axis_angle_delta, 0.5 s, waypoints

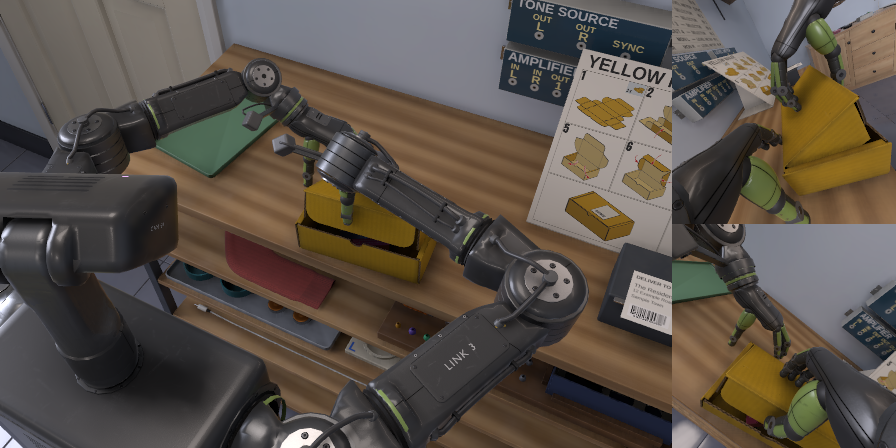R 497 -26 888, -2 9 -100, 99 11 -1, 59, tips 15 7 124, 21 80 125, 4 83 125, -13 79 122, -28 81 109. L 573 53 828, -16 -27 -95, -27 94 -22, 96, tips 15 13 123, 21 -98 126, 4 -106 125, -13 -107 122, -28 -104 102. Base. Camera -146 -391 1704, 55 35 -76, 48 -88 -6

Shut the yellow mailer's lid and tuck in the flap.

right position: -1.0 -0.1 -1.8; rotation: 0.12 -0.99 0.01 10.2; gripper: 6.5; thumb: 0.0 -0.2 0.0; index: 0.0 0.2 0.0; middle: 0.0 0.2 0.0; ring: 0.0 0.2 0.0; little: 0.0 0.2 0.0
left position: -0.2 0.0 -0.2; rotation: 0.43 0.09 -0.90 0.6; gripper: 9.6; thumb: 0.0 0.0 0.0; index: 0.2 0.5 0.1; middle: 0.0 0.0 0.0; ring: 0.0 -0.1 0.0; little: 0.0 0.0 0.0
base: 0.0 0.0 0.0
